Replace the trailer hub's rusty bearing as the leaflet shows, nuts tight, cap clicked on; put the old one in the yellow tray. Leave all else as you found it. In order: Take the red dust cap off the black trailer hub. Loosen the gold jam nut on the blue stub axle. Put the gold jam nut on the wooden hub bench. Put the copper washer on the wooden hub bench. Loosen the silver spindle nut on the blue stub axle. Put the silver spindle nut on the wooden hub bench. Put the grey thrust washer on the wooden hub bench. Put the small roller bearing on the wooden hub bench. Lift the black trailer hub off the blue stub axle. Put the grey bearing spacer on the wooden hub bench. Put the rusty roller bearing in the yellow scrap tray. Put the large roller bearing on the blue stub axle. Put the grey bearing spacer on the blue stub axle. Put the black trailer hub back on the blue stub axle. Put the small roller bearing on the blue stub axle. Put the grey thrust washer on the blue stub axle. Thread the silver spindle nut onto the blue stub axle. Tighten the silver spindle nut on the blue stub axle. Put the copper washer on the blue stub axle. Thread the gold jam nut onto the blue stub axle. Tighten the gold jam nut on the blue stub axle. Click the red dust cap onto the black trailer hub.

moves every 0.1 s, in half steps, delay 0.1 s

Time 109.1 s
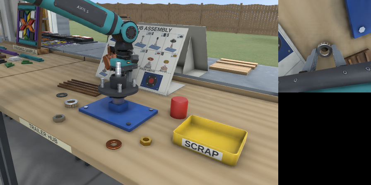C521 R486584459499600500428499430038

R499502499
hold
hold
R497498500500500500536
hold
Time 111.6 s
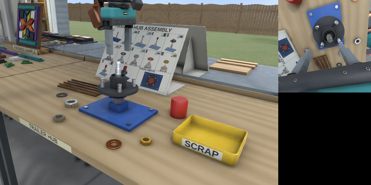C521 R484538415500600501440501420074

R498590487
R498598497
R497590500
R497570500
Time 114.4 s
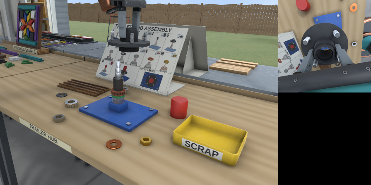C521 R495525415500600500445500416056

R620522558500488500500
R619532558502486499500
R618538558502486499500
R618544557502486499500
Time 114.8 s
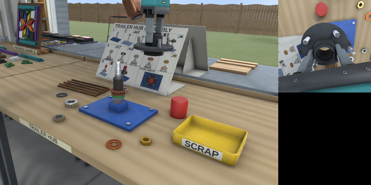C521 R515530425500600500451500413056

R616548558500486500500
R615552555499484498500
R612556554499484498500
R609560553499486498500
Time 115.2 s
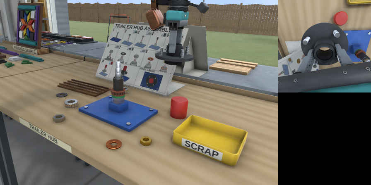C521 R534539434500600500459500409056

R607566553500486500500
R604570552500486500500
R600576551500486500500
R594582546500488500500
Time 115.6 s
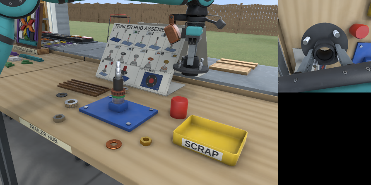C521 R551552442500600500466500406056

R582588541502490499500
R568592534502492499500
R545584522502494499500
R522568512500496500500
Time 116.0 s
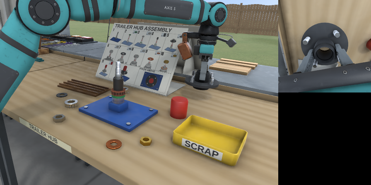C521 R565568449500600500471500404056

R506542505
R498518501
hold
hold
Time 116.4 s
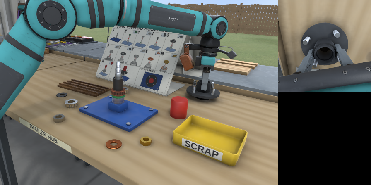C521 R567577450500600500472500404056

hold
R498500501500500500513
hold
hold
R498504501
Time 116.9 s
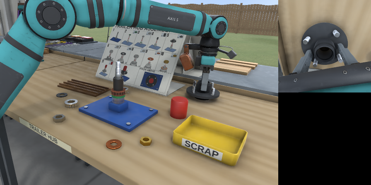C521 R567576450500600500472500404069

R498498501
R496480499
R496460499
R496428499
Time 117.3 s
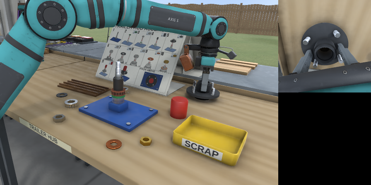C521 R567577450500600500472500404069

R493404496
R476390488
R452388476
R421396464499502498500
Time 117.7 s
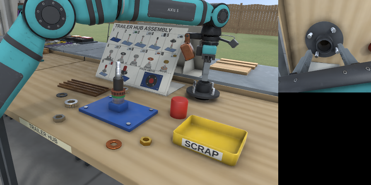C521 R566564449499600500472500404069

R397406452
R383420446500504500500
R374430441500504500500
R369442439
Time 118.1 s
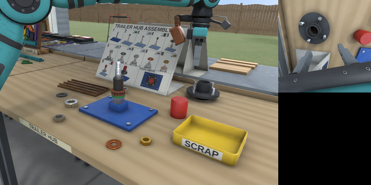C521 R553549443500600500471500404069

R366448438500504500500
R363454438500504500500
R363460436501506502500
R362466435
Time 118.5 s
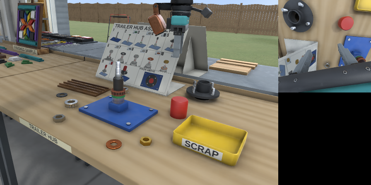C521 R532541433501600501469501405069

R360470434498504501500
R360478436498504501500
R360484436
R361496436501504502500
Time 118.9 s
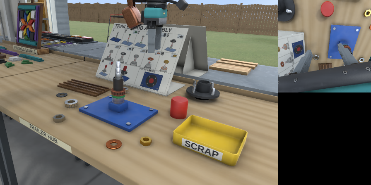C521 R510536423500600500467500406069

R370506438
R393524449500504500500
R421540465
R454564481
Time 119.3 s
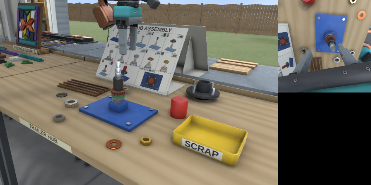C521 R490537413500600501465501406069

R478582491
R492594497
R497596497
R497580499
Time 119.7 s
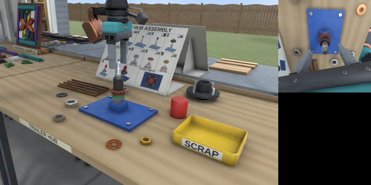C521 R484549411500600500465500407069

R497560499
R496534500
R497514499500500500500
hold
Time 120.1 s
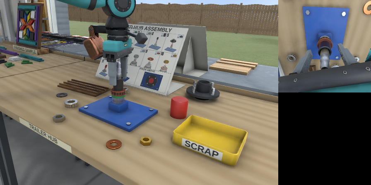C521 R484560411500600500465500407069

hold
R498498501500500500460
R498498501500500500460
R498498501500500500460
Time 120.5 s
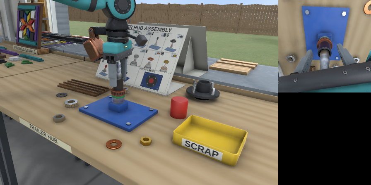C521 R484561411500600500465500407054

R497496499500500500468
R497494499
R497480499
R497460499
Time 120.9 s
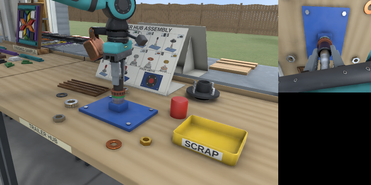C521 R484561411500600500465500406032

R497430499
R497404499
R498386501
R498376501
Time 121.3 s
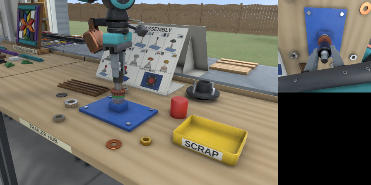C521 R484553411500600500465500406032

R504372500
R515372499500502500500
R536386499
R562408500
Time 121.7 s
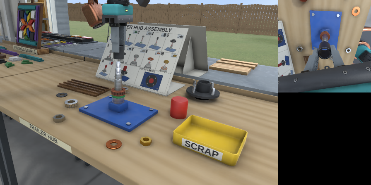C521 R485533411500600500464500407032

R593440503500502500500
R619472503500504500500
R634506503
R639530503499504498500
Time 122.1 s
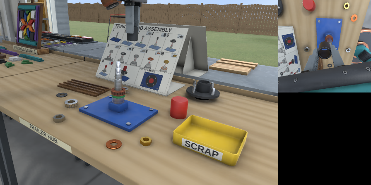C521 R497521411499600500463500407032

R636550501499504498500
R631562503499504498500
R626572502
R623580502499504498500
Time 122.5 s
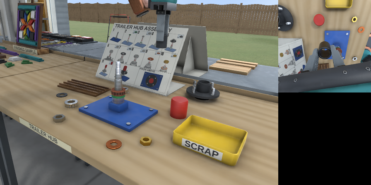C521 R520528412499600500461500408032

R617586504
R613592504499504498500
R608598503502504499500
R601604501502504499500
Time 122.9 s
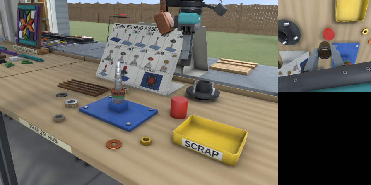C521 R539541412500600500459500409032

R595610501
R585616503499502498500
R572622502499502498500
R555622501
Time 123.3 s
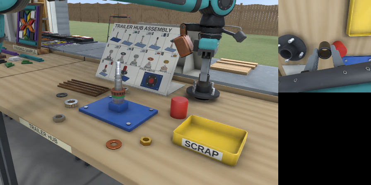C521 R556559413499600500458500409032

R533608500500502500500
R517588499
R504558500
R500534500
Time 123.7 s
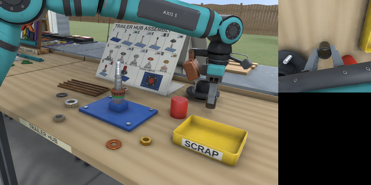C521 R563578413499600500457500410032

hold
hold
hold
R497500499500500500531
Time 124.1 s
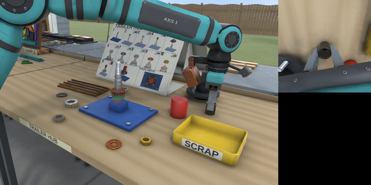C521 R563582413500600500457500410032

hold
hold
hold
R498486501
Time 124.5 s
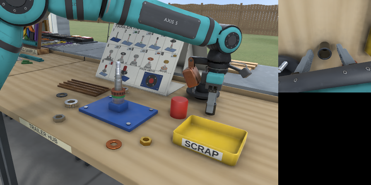C521 R563583413499600500457500410063

R498470501
R491440500499502498500
R481406498497502495500
R459382498496502491500
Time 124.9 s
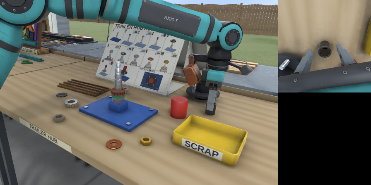C521 R563579413499600500456500410063

R437374498494502487500
R411380497492502484500
R394392497491504482500
R382404496490504480500
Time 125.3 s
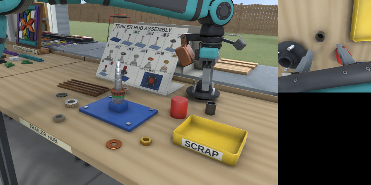C521 R555561412505600497455500411063

R373416497490504480500
R368426496489504479500
R363434497489504479500
R360440497489504479500
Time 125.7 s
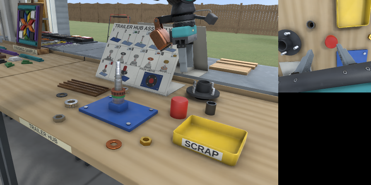C521 R536547412516598491453500412063

R357446495489504479500
R355454497489504479500
R351462495489504481500
R354476496490504483500
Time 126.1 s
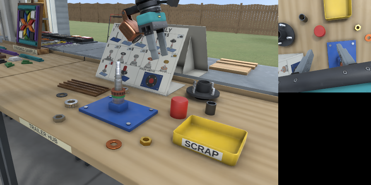C521 R514539411528595485451500413063

R357488495490504483500
R376508497491504484500
R406528497493504488500
R441552498493502492500
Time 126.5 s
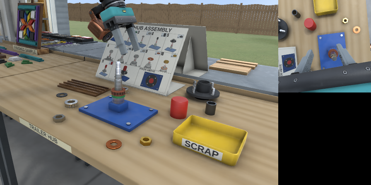C521 R492536411537590479449500414063

R471574498
R487590498
R495600499500500500500
R496602498
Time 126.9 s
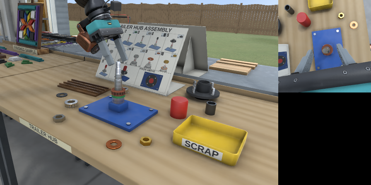C521 R485546411540588476449500414063

R497602499
R497590499
R497572499
R497546499
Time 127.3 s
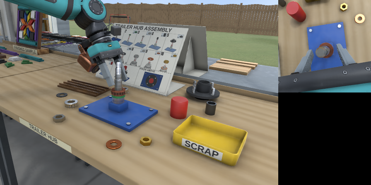C521 R484563411540588476449500414063

hold
hold
hold
hold
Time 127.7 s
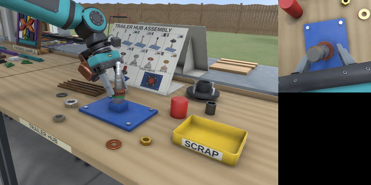C521 R484569411540588476449500414063

R499498498500500500460
R499498498500500500460
R497498499500500500460
R497498499500500500490
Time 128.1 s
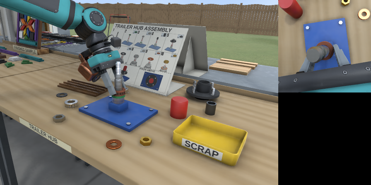C521 R484569411540588476449500414046

R497496499500500500490
R497482499500500500490
R497462499
R500428500
R500402500
